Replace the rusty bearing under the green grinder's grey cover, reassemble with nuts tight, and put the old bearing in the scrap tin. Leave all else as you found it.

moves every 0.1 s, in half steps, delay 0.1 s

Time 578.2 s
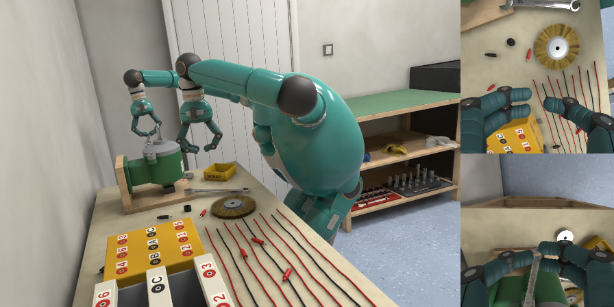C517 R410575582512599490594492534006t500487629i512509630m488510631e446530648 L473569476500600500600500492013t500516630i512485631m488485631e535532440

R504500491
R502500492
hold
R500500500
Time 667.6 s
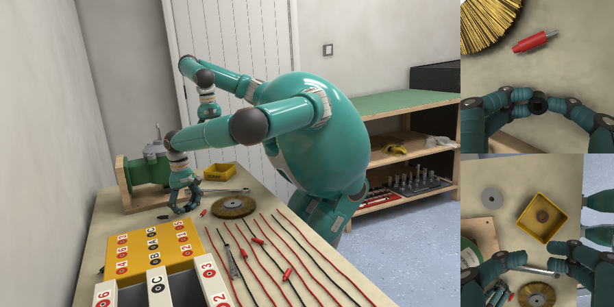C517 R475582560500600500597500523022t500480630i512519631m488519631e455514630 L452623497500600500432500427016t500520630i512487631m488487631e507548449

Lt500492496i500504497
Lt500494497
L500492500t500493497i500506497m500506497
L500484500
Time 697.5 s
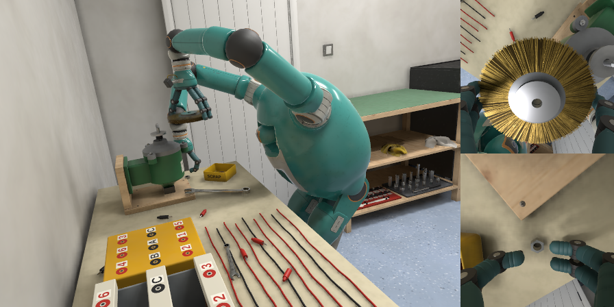C517 R443616572500600500406500534030t500476629i512523630m488523631e452520635 L461550524500600500421500561126t500580642i512420643m488421644e510503469

L450498514
L441498518
L441498518
L443498519
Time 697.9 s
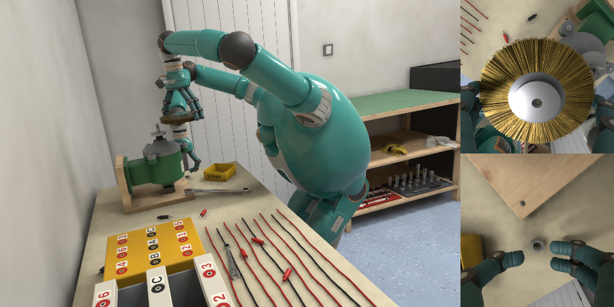C517 R443616572500600500406500534030t500476629i512523630m488523631e452520635 L451550528500600500421500561126t500580642i512420643m488421643e502505477

L443498519502500502500
L443498519
L443500519
L450504516
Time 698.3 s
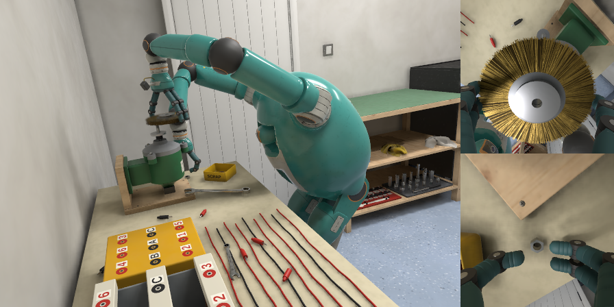C517 R443616572500600500406500534030t500476629i512523630m488523631e452520635 L438551531500600501421500561126t500580642i512420643m488421643e495508487

L458510514
L476506507
L491502502
L500500500
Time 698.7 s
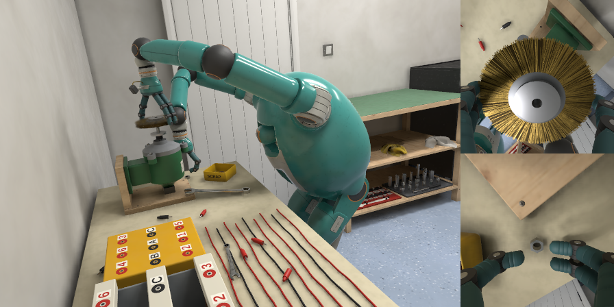C517 R443616572500600500406500534030t500476629i512523630m488523631e452520635 L431553534500600500421500561126t500580642i512420643m488421644e492510492

L502504500
L500504500
L500506500
hold
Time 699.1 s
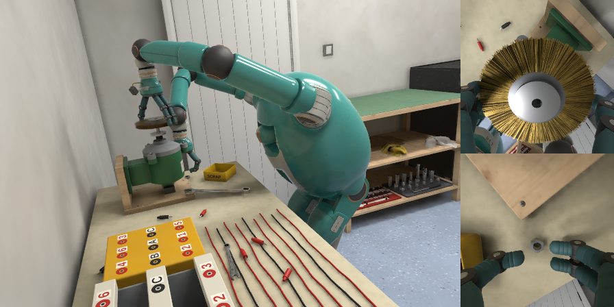C517 R443616572500600500406500534030t500476629i512523630m488523631e452520635 L431554534499600500421499561126t500580642i512420643m488421643e492510492

hold
hold
L500508500e500498498
L500520500e499502494
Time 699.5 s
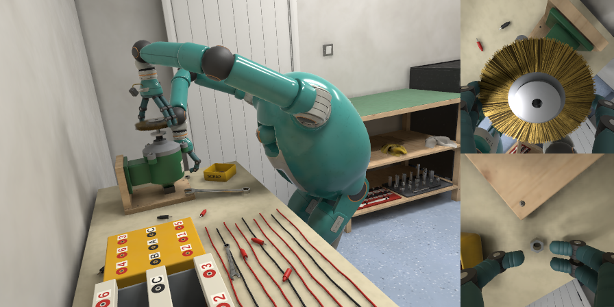C517 R443616572500600500406500534030t500476629i512523630m488523631e452520635 L431554534499600500421499561126t500580642i512420643m488421643e492511492

L500526500e497506493
L500524500e497508493
L500526500500500498500e497510493
L498528500
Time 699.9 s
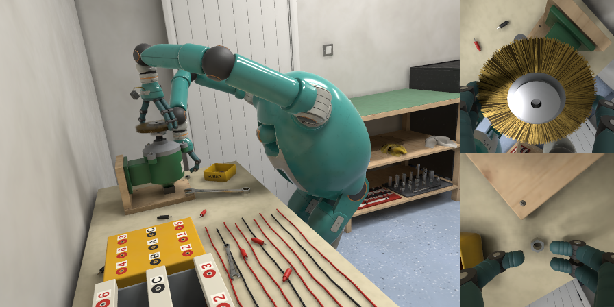C517 R443616572500600500406500534030t500476629i512523630m488523631e452520635 L431557534498600501421498561126t500580642i512419643m488420643e492511490

hold
hold
hold
hold
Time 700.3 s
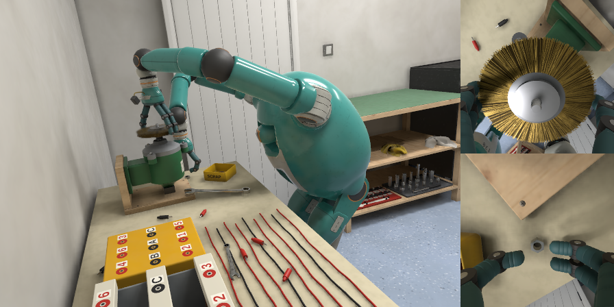C517 R443616572500600500406500534030t500476629i512523630m488523631e452520635 L431561534500600501421499561126t500580642i512420643m488421643e491512490

L500502500t500491504i500507503m500507503
Lt500501500i500500501m500500501
Lt500502499i500499499m500498499
Lt500502498i500498498m500497498
Lt500503497i500497497m500497497
Lt500508494i500492494m500492494
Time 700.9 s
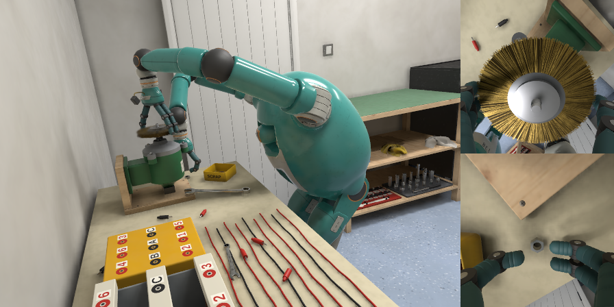C517 R443616572500600500406500534030t500476629i512523630m488523631e452520635 L431561534500600501421499561126t500582641i512418642m488418642e491512490

Lt500510493i500491493m500491493
Li500493495
Lm500496497
Lt500502499
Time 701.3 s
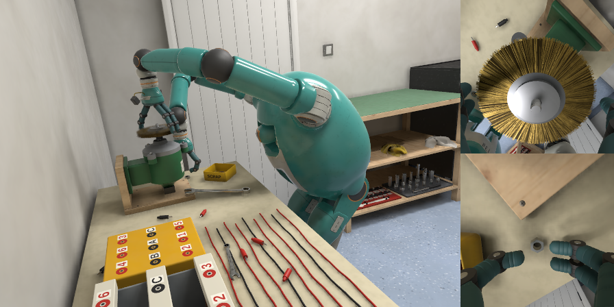C517 R443616572500600500406500534030t500476629i512523630m488523631e452520635 L431561534500600501421499561126t500592634i512409635m488410635e491512490

L500490500
L500472500
L500458500
L500456500
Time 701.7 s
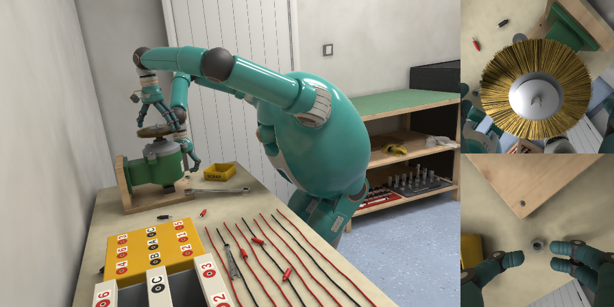C517 R443616572500600500406500534030t500476629i512523630m488523631e452520635 L431559534500600501421499561126t500593633i512408635m488409635e491512490

L500466500
hold
L500496500
L500500500
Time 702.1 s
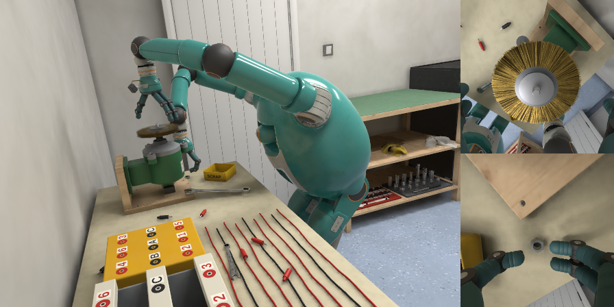C517 R443616572500600500406500534030t500476629i512523630m488523631e452520635 L431552534500600501421499561126t500593633i512408635m488409635e492509493

hold
Lt500499501i500501501m500500501
Lt500495504i500505504m500505504
Lt500489508i500511508m500511508
Lt500485510i500515510m500516510
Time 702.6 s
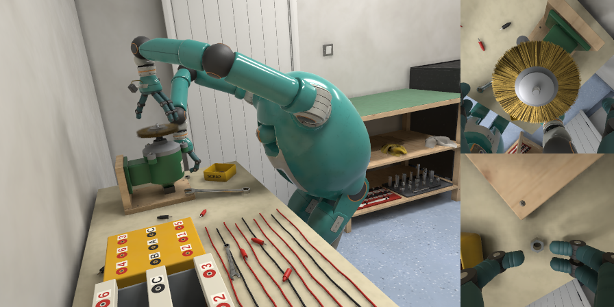C517 R443616572500600500406500534030t500476629i512523630m488523631e452520635 L431551534500600501421499561126t500591636i512411637m488410637e492509493

Lt500486509i500514509m500514509
Li500509505
hold
Lm500502501
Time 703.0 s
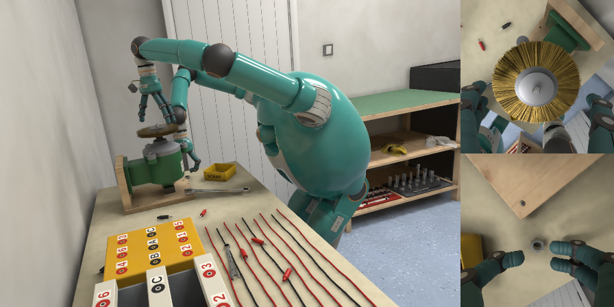C517 R443616572500600500406500534030t500476629i512523630m488523631e452520635 L431552534500600501421499561126t500576645i512425646m488425646e492509493

hold
R500508500 L508494481500488500500t500492500i500509500m500509500
R500520500 L520482451500468500500t500488500i500513501m500512500
R500528498500500498500 L533486421502448500500i500512500m500511499
R502528498 L545506401502430498500t500492499i500511499m500510499
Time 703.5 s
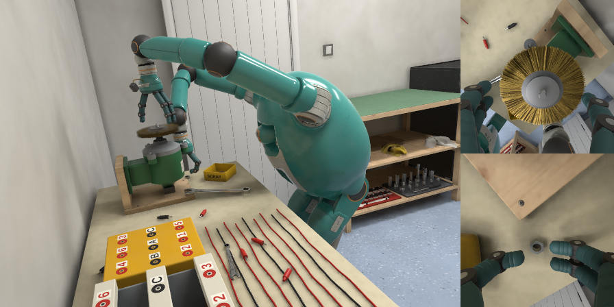C517 R443618572500600500406500534030t500476629i512523630m488523631e452521635 L433550529499600501415499552118t500568646i512433647m488433647e494508488

R500522500 L554534405502420498500t500494499i500510499m500511499e561494400
R500516500 L562556425502418498500t500494500i500511500m500512500e568496408
R500510500 L567574451502416498500t500494500i500512500m500513500
Ri500501500 L566590475504416501500t500493500i500513497m500513496
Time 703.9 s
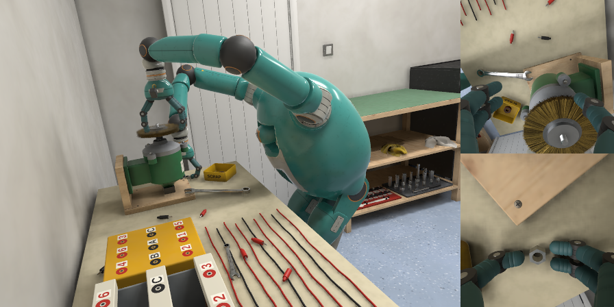C517 R443622572501600500406501534030t500476629i512522630m488523630e451524634 L444556510499600502400499498095t500559646i512446646m488446646e507506468

L564602495504416501500t500492500i500512493m500512492
Ri500501501 L563604509502418498500t500492500i500513486m500513485
Rm500500501 L563602521502418498500t500491499i500512487m500512488e515502487
L560598535502416500500t500491495i500511491m500511492e502496502
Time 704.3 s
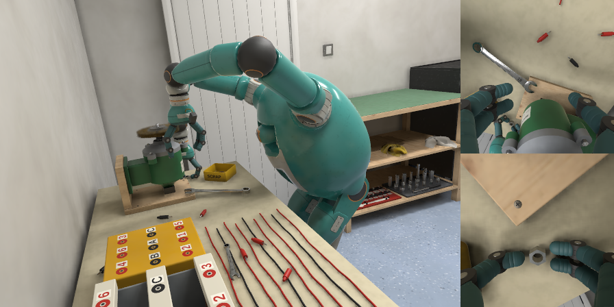C517 R443623572500600500406500534029t500476629i512523630m488523630e451524634 L458577507496600503420499440071t500551646i512462640m488463639e516509457

Rt500499501 L557592542502418502500t500490491i500510496m500510497e484496517
Ri500501502 L554590546502420502500t500490488m500506499e472496525
L550588543504432503500t500488488m500504500e462500535
Ri500502502 L547596540502454500500t500490492m500502500
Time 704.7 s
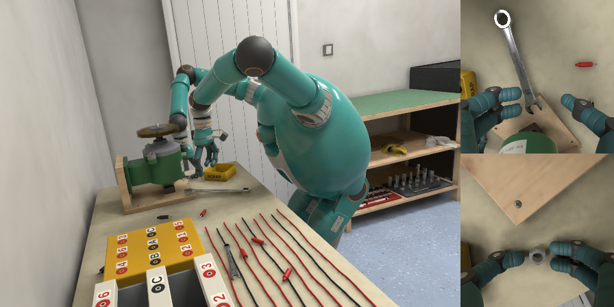C517 R443623572500600500406500534029t500476629i512522630m488523630e451524633 L472600517493600501475499403044t500536636i512475631m488475631e511508462

L536584532502476500500t500492496
L519546516t500494499
Lt500505503i500501500
Rm500501501 Lt500497500
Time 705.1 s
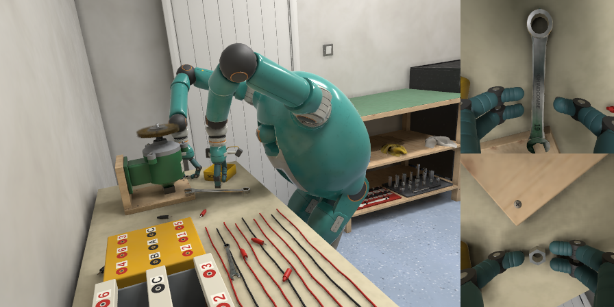C517 R443622572500600500406500534030t500476630i512522630m488523630e451524633 L479614522492600500490500400033t500527630i512476631m488477631e505511466

hold
Ri500503502
hold
L500500500
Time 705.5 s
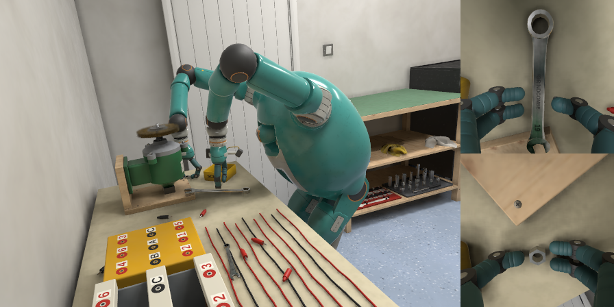C517 R443622572500600500406500534030t500476630i512522630m488523631e451524633 L479614522492600501490500400030t500525630i512477631m488477631e505511466

hold
hold
hold
Ri500504502
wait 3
Rm500501501
hold
hold
Ri500504502
hold
hold
Rt500505500i500497501m500495500
Ri500496500
Ri500495500
Rt500503500i500495500m500495500
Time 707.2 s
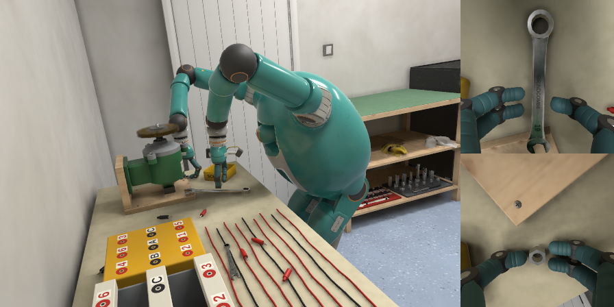C517 R443623572500600500406500534022t500480629i512520630m488519630e451524633 L479614522492600501490500400030t500525630i512477631m488477631e505511466

Ri500495500m500495500
Rt500502500i500496500
Rt500503500i500496500m500495500
Rt500503500i500496500m500496500
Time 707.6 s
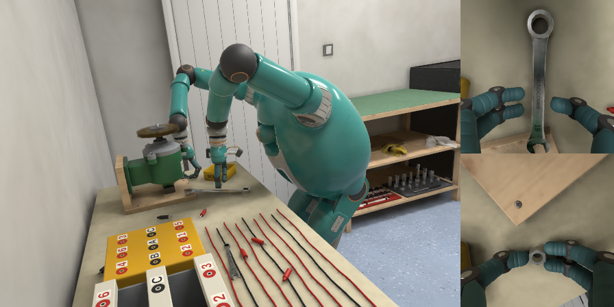C517 R443623572500600500406500534016t500482629i512516630m488515630e451524633 L479614522492600501490500400030t500525630i512477631m488477631e505511466

Rt500504501i500496501m500496501
Rt500499500i500500501m500501500
Rt500502498i500499499m500499499
Rt500504497i500497498m500497498
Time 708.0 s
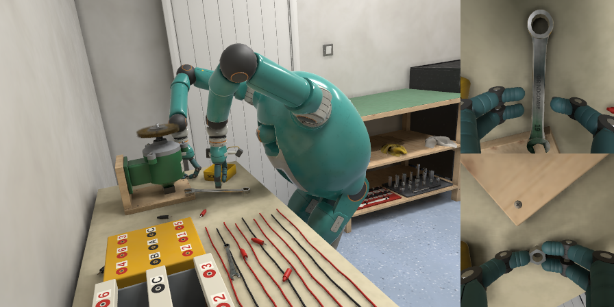C517 R443623572500600500406500534013t500483629i512514630m488513630e451524633 L479614522492600501490500400030t500525630i512477631m488477631e505511466

R500500500t500505497m500496498
R502492500t500506498i500496499m500495499
R500486500m500495498
R500482500i500495498
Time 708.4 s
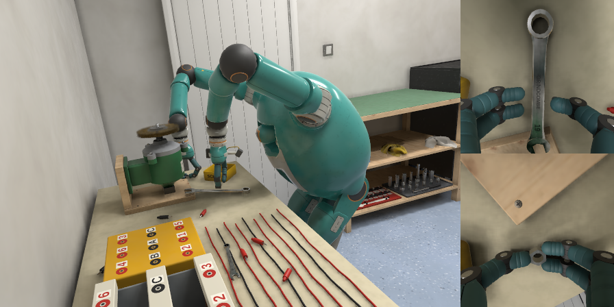C517 R443622572501600500406501534011t500485628i512513630m488512630e451524634 L479614522492600501490500400030t500525630i512477631m488477631e505511466

R500484500t500505498m500494497
R500490500i500494497
hold
hold
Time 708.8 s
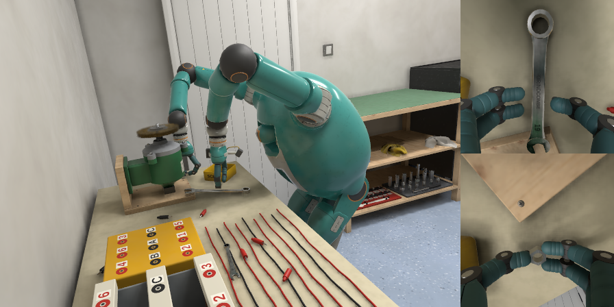C517 R443619572501600500406500534011t500485628i512513630m488512630e451522635 L479614522492600501490500400030t500525630i512477631m488477631e505511466

R500464500500474500500
R498428498500444500500
R498420498498420500500e517472518
R500432498500406498500e513480517
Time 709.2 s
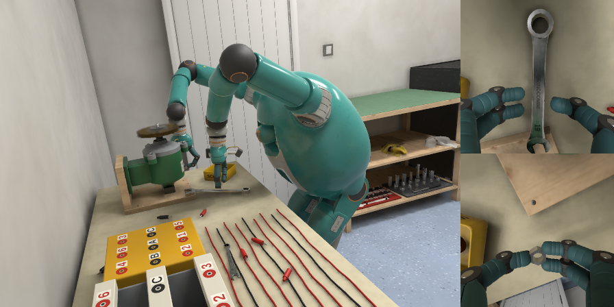C517 R443609571500600500400500507011t500485628i512513630m488512630e453520637 L479614522492600501490500400030t500525630i512477631m488477631e505511466

R501434496500400498500e509488514
R499434496500398500500e509488514
R499434496500398500500e508490512
R499434496500398498500e506492509
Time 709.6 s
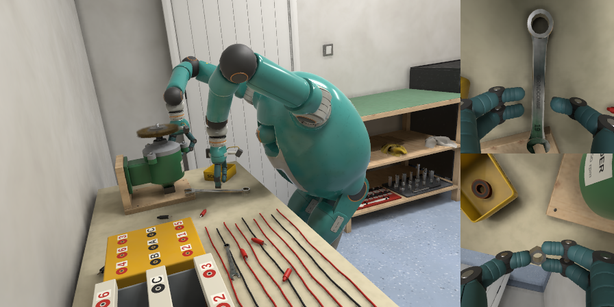C517 R443593571500600500429500430011t500485628i512513630m488512630e456516641 L479614522492600501490500400030t500525630i512477631m488477631e505511466

R499436496500398498500e507490506
R499436494500398498500e505490503
R498436491500398498500e503492496
R497436487500398498500e502492492
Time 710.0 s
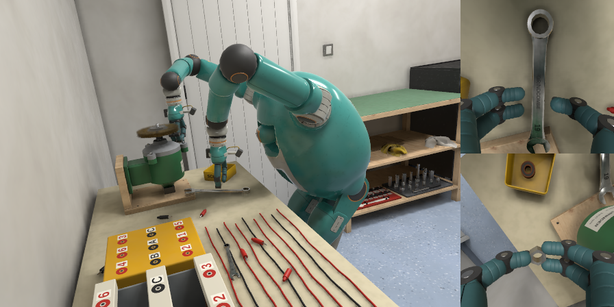C517 R443578570500600500497500400011t500485628i512513630m488512630e457514642 L479614522492600501490500400030t500525630i512477631m488477631e505511466

R498438481500398500500e499494484
R497438475500396500500e499492477
R497440475500396498500e495496473
R496442471500398498500e494498468
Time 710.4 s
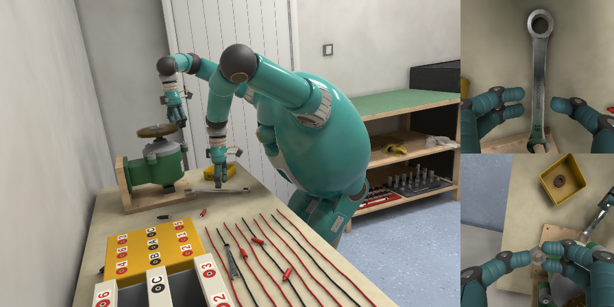C517 R442566566500600500560500420011t500485628i512513630m488512630e457512639 L479614522492600501490500400030t500525630i512477631m488477631e505511466

R495446466500398498500e496496460
R494450460500398500500e495496454
R494456452500398500500e495500446
R493466445500398500500e495502438
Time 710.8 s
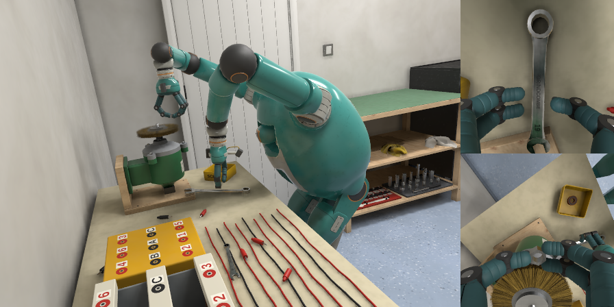C517 R441553556500600500600500494011t500485628i512513630m488512630e455512627 L479614522492600501490500400030t500525630i512477631m488477631e505511466

R492478441500398500500e495506434
R493482437500396500500e498508430
R491488435500396498500e503510427
R491494435500404498500e507512428
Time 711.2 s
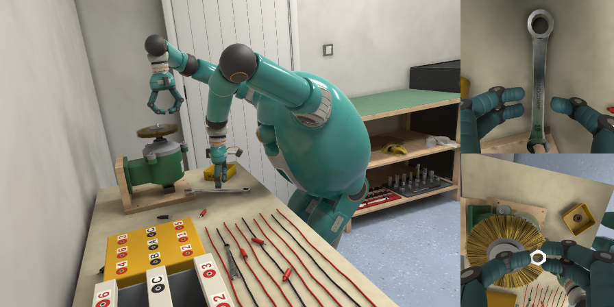C517 R439549543500600501576499565011t500485628i512513630m488512630e455513611 L479614522492600501490500400030t500525630i512477631m488477631e505511466

R489510432500432500500t500505499m500493496e508518430
R491526433498460502500e508518434
R494522458498482502500
R499508485
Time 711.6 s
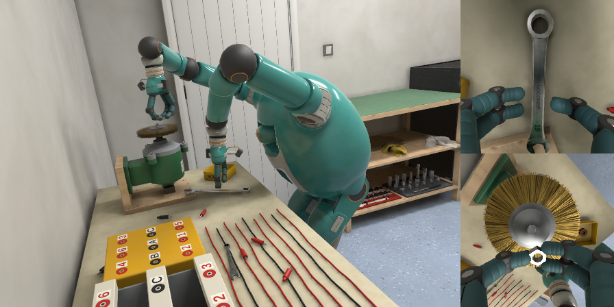C517 R437552531500600500549500587011t500484629i512513630m488512630e457516600 L479614522492600501490500400030t500525630i512477631m488477631e505511466

R500500500
hold
R498500502
R486500509502500498500
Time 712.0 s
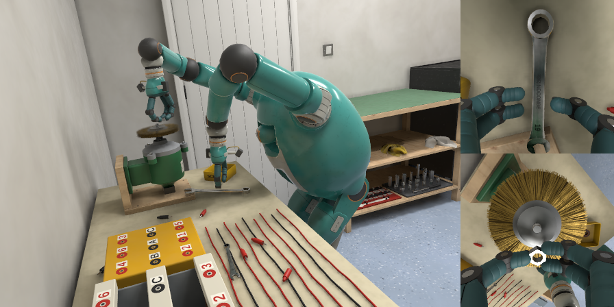C517 R437553530500600500549500587011t500484629i512513630m488512630e457517598 L479614522492600501490500400030t500525630i512477631m488477631e505511466

R472500517505500495500
R470506518507500495500
R477512514507500495500
R486510507
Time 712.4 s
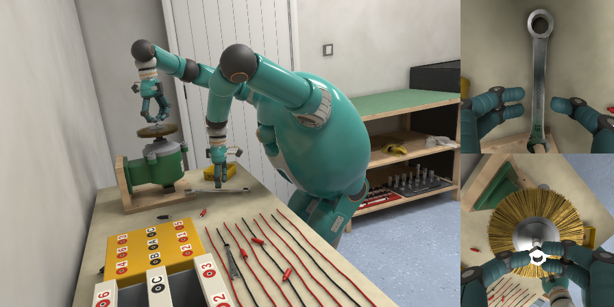C517 R432553534503600504548495587011t500484629i512513630m488512630e457518597 L479614522492600501490500400030t500525630i512477631m488477631e505511466

hold
hold
hold
R500502500
R502504498
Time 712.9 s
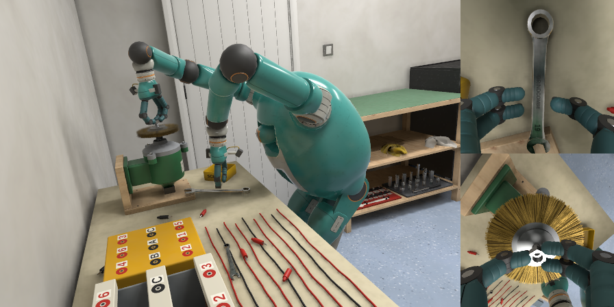C517 R431554534503600505548494587011t500484629i512513630m488512630e456519596 L479614522492600501490500400030t500525630i512477631m488477631e505511466

R502504498
R500504500
R500506500
R500506500
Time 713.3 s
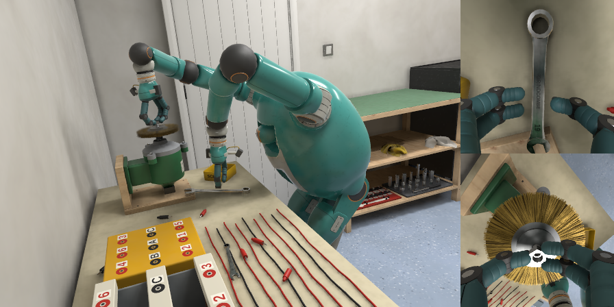C517 R431555534503600505548494587011t500484629i512513630m488512630e456519597 L479614522492600501490500400030t500525630i512477631m488477631e505511466

R500504500
Rt500506497i500495498m500495498
hold
hold
R500500500500548500500
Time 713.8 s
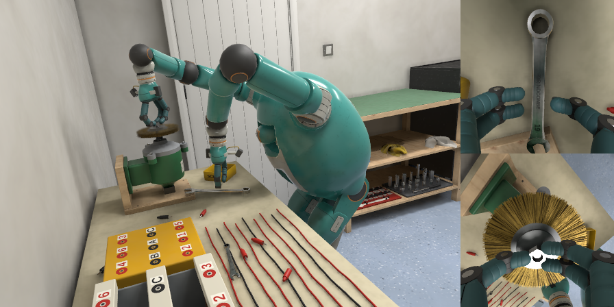C517 R431556534503600505548494587011t500484629i512513630m488512630e456520597 L479614522492600501490500400030t500525630i512477631m488477631e505511466

R500500502500598500500e500492508
R500500502500616502500
R500500502500616502500
R500502502500616500500e500488518
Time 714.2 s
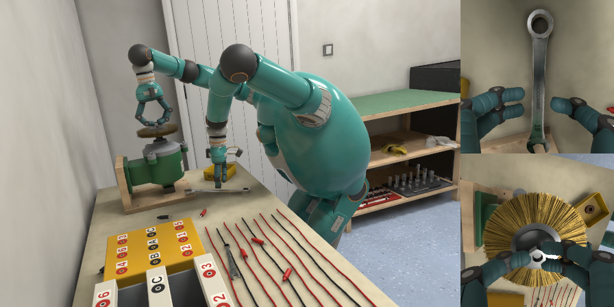C517 R431556534505600502592494538011t500484629i512513630m488512631e456518598 L479614522492600501490500400030t500525630i512477631m488477631e505511466

R500502502500616500500
R500500502502616502500
R500500502502618502500e503486517
R500502502500618502500
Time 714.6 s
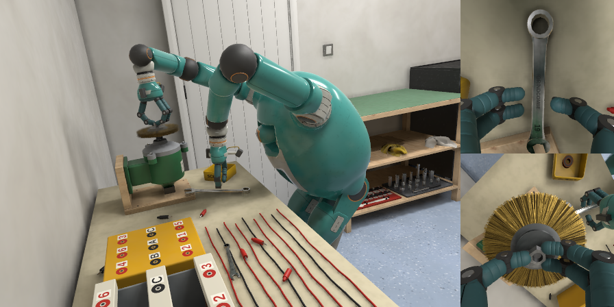C517 R431556534504600496583494444011t500484629i512513630m488512631e456515603 L479614522492600501490500400030t500525630i512477631m488477631e505511466

R502502502500616502500e507478518
R502502502500616500500
R502502502500618500500e511476506
R502502502500616500500
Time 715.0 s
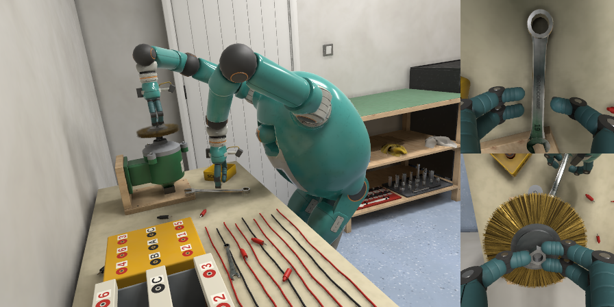C517 R431556534500600494510494401011t500485629i512513630m488512631e458511606 L479614522492600501490500400030t500525630i512477631m488477631e505511466

R502502500502616500500e515478497
R500502500502616500500
R500502500500618502500e516476491
R500502500500618502500
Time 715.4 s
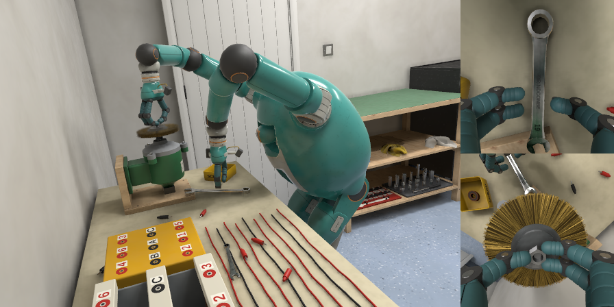C517 R431556534496600496439494421011t500485629i512513630m488512631e460507605 L479614522492600501490500400030t500525630i512477631m488477631e505511466

R500500500500616500500e520480484
R500500500500616500500
R500500500502618502500
R498500502500616502500
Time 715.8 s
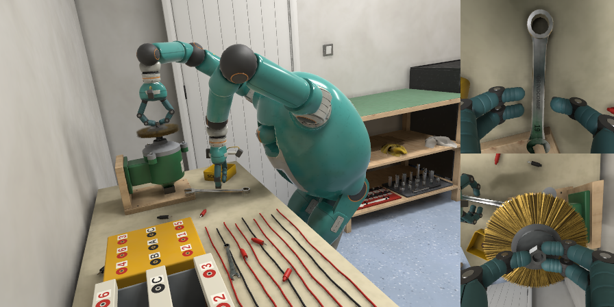C517 R431556534494600500400494496011t500485629i512513631m488512631e464503602 L479614522492600501490500400030t500525630i512477631m488477631e505512466

R498500502500616502500
R498500502500616500500
R498500502500618500500e499508485
R498500502500618502500
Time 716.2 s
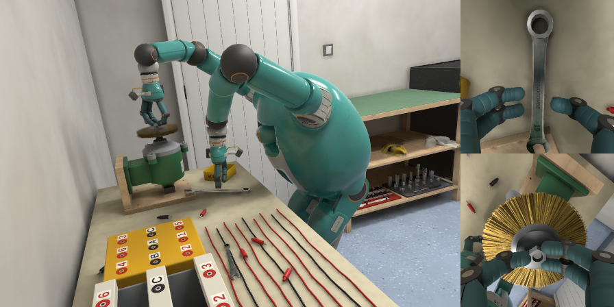C517 R431556534497600505433494574011t500484629i512513631m488512631e466502598 L479614522492600501490500400030t500525630i512477631m488477631e505511466

R498500502500608502500t500504498i500496498
R498500502500568502500t500502499i500499499m500499499
R498500502500526500500t500499500i500501500m500501500
Rt500498500i500503500m500503500
